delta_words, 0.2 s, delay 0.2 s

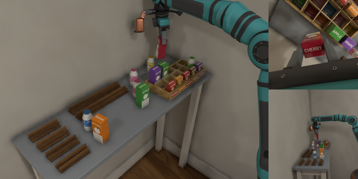R 145 481 1106, 10 99 2, 14 0 -99, 47. Camera 685, 0 58 81, 100 0 0

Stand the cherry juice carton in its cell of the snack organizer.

R right 33 up 1 away 2 tipnear 1 cw 19 tipright 1 close 3
